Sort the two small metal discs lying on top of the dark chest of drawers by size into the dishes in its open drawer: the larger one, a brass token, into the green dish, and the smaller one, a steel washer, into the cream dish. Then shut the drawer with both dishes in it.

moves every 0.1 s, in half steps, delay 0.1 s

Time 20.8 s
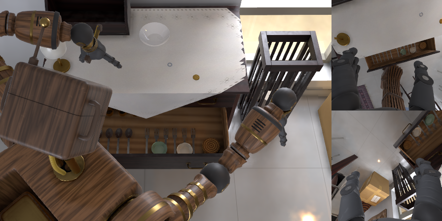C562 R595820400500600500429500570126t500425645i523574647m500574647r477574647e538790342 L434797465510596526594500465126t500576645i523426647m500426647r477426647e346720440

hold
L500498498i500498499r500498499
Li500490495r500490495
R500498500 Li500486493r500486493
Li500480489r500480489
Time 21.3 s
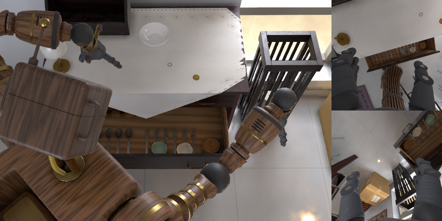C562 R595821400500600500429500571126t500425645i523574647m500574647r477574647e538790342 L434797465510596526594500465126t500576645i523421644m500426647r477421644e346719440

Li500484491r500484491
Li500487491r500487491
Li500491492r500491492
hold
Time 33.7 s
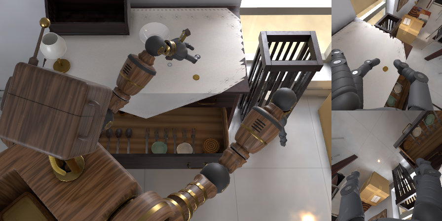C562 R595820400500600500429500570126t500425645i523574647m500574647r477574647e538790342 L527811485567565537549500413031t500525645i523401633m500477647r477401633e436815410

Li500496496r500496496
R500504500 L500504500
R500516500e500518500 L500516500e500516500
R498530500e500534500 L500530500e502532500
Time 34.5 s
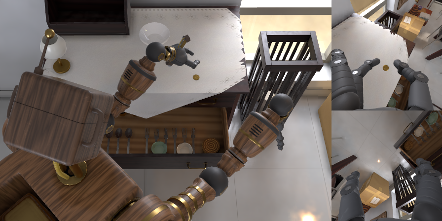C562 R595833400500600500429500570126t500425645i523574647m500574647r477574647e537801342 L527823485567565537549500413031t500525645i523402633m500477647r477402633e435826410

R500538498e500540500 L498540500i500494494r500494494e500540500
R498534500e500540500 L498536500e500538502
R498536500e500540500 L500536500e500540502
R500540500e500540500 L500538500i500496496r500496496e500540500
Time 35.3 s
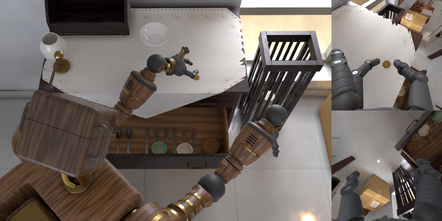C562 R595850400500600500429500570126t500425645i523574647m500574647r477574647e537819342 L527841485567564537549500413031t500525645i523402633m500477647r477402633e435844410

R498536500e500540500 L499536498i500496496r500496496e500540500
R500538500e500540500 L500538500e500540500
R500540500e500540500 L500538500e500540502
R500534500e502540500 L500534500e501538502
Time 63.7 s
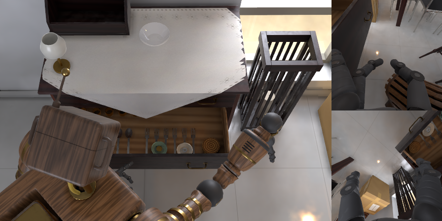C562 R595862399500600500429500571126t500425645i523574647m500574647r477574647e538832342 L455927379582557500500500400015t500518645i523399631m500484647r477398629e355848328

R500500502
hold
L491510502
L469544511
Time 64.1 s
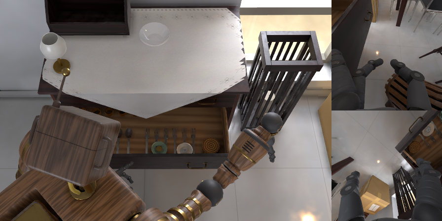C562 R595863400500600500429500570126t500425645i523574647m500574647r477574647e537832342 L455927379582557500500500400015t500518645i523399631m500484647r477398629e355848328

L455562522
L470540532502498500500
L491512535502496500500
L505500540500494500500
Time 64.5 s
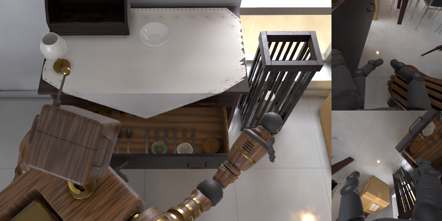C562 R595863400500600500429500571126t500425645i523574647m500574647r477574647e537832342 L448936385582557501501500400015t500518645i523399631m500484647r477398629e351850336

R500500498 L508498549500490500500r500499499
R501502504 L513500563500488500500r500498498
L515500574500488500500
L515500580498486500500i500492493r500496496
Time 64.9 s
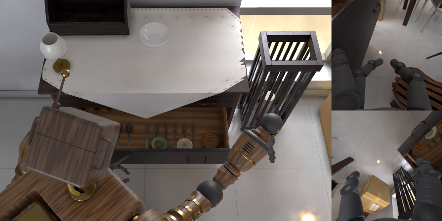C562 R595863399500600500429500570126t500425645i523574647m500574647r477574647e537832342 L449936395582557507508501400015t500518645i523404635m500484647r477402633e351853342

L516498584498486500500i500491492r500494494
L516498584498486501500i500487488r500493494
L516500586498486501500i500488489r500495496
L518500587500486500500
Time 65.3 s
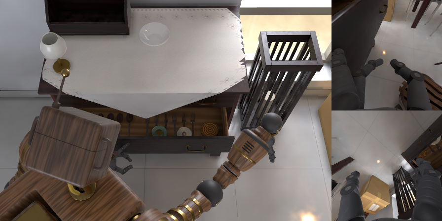C562 R595862399500600500429500570126t500425645i523574647m500574647r477574647e537832342 L452936412580557516519500402015t500518645i523404635m500484647r477398629e352857351

L516500586500486500500i500489489r500497496
L516498586500484500500i500488488r500500499
L514498584498484500500i500489489r500501501
L514498578498486500500i500487487r500499499
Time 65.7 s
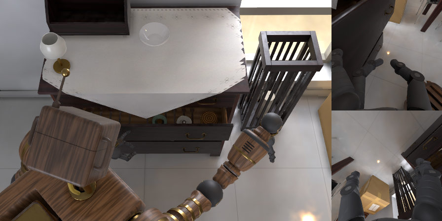C562 R595862399500600500429500570126t500425645i523574647m500574647r477574647e537832342 L455936431578557526531500405015t500518645i523404633m500484647r477398630e356862364

L512500569500490500500i500486487r500498498
L508500560500492500500i500486487r500499499
L504498550500492500500i500484485
L505498540500492500500i500486487
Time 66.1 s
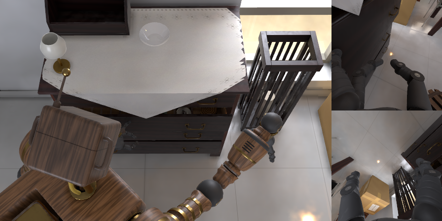C562 R595863400500600500429500570126t500425645i523574647m500574647r477574647e537832342 L457936442576557531537500407015t500518645i523401632m500484647r477398630e359864369

L508498535498494500500
L505498528500496500500i500490490
L503498523500496500500
L502496519i500491490
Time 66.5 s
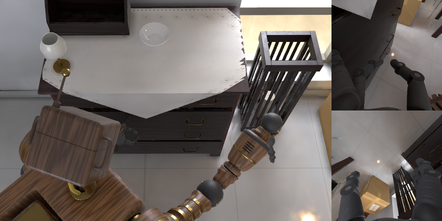C562 R595863399500600500429500571126t500425645i523574647m500574647r477574647e538832342 L458936449575557534541500409015t500518645i523398629m500484647r477398630e361865373

L502498515500498500500i500490489
L503498513i500489488
L501498513i500488487
R497498503 L499496512
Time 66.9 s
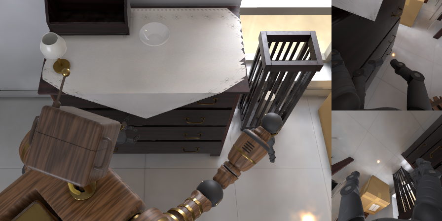C562 R595863399500600500429500571126t500425645i523574647m500574647r477574647e538832342 L459936451574557535543500410015t500518645i523397629m500484647r477398630e362866375

L499496512
R500500502 L499498512i500490488
L501498515
hold
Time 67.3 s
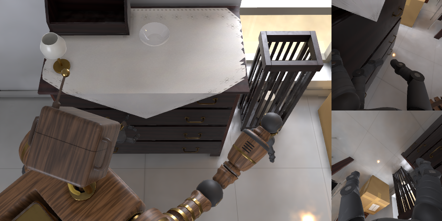C562 R595863399500600500429500570126t500425645i523574647m500574647r477574647e538832342 L458936452574557536543501410015t500518645i523399631m500484647r477398630e362865375

Li500487486
Li500487485
R499498504
L502496507i500487484
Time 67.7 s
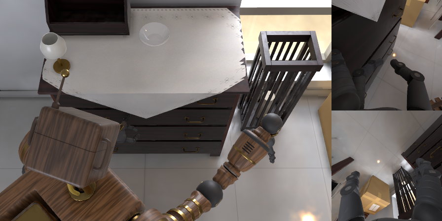C562 R595862399500600500429500571126t500425645i523574647m500574647r477574647e537832342 L458936452574557536543501410015t500518645i523400631m500484647r477398630e362866375

L503492497496502499500i500486484
L500488482t500506500i500486483m500494500
L499484461t500515500i500490488m500485500
L500480440498502500500t500522500i500498497m500477500
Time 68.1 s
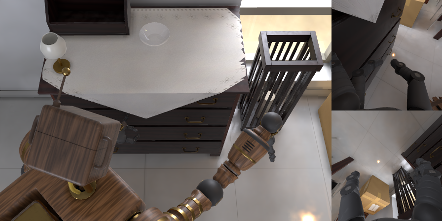C562 R595862400500600500429500570126t500425645i523574647m500574647r477574647e537832342 L458935448574557535543500410024t500522645i523390622m500480647r477398630e360865372

L501476428t500527500i500505505m500473500
R500500498 L500476424t500529500i500506506m500472500
L501478428t500529500i500504504m500471500
L500480440t500532500m500472500
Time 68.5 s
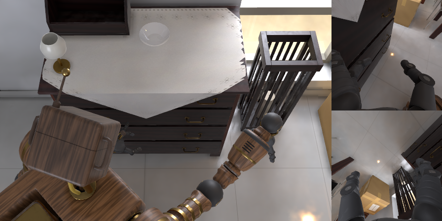C562 R595863399500600500429500570126t500425645i523574647m500574647r477574647e538832342 L458930434574558535543499410077t500547645i523398630m500452647r477398630e358863362

L499484454t500522500
L499490471t500513500i500497497m500488499
L501496488t500506499m500495499
Lt500505499
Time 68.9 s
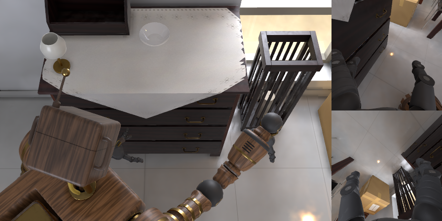C562 R595862399500600500429500571126t500425645i523574647m500574647r477574647e538832342 L458927425574557535543499410126t500573646i523399631m500427647r477398630e357860352

L500500500t500503499
hold
hold
hold
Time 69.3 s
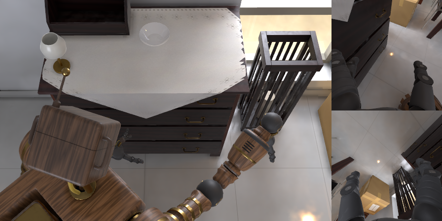C562 R595863400500600500429500570126t500425645i523574647m500574647r477574647e538832342 L458927425574557534543499410126t500575645i523399631m500426647r477398630e357860352

L498500500
L496500499
hold
hold
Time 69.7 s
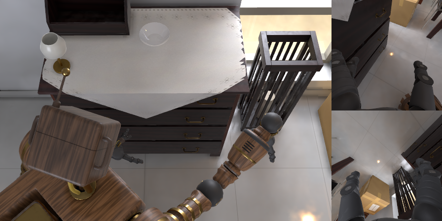C562 R595863400500600500429500570126t500425645i523574647m500574647r477574647e537832342 L458927425574557534543499410126t500575645i523399631m500426647r477398630e357860352

hold
hold
hold
hold
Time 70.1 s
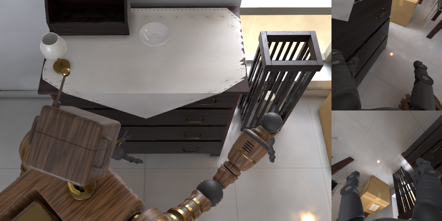C562 R595863400500600500429500570126t500425645i523574647m500574647r477574647e538832342 L458927425574557534543499410126t500575645i523399631m500426647r477398630e356860352

hold
hold
hold
hold
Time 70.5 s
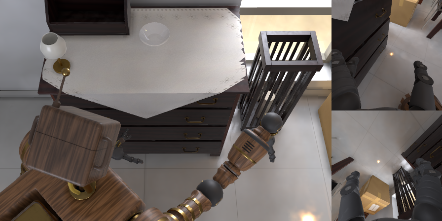C562 R595863400500600500429500570126t500425645i523574647m500574647r477574647e537832342 L458927425574557534543499410126t500575645i523399631m500426647r477398630e356860352

hold
hold
hold
hold
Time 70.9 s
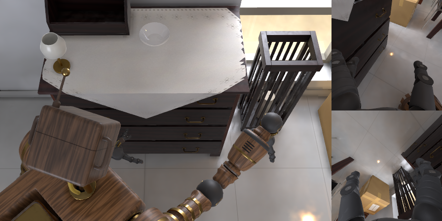C562 R595863400500600500429500570126t500425645i523574647m500574647r477574647e537832342 L458927425574557534543499410126t500575645i523399631m500426647r477398630e356860352

hold
hold
hold
hold
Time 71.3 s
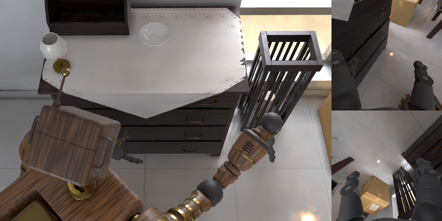C562 R595863400500600500429500570126t500425645i523574647m500574647r477574647e537832342 L458927425574557534543499410126t500575645i523399631m500426647r477398630e356860352

done
